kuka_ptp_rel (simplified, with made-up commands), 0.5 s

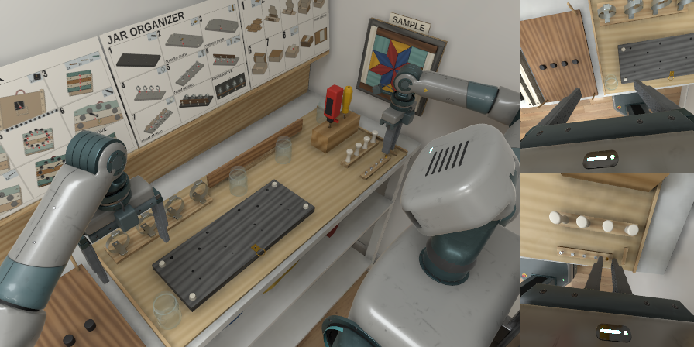R joints 91 91 -90 108 -90 91 -163, 431 -604 63, 0 0 -100, 0 -100 0, 20. L joints 94 49 -64 113 105 -115 68, 516 274 239, 0 0 -100, 0 -100 0, 128. Torso joints 618. Base. Camera 13 413 887, 52 -51 -68, -70 -71 0

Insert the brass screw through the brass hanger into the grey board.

R: PTP_REL {A1 -2.11, A2 0.11, A3 -1.21, A4 0.13, A5 -0.99, A6 -3.17, A7 0.05}
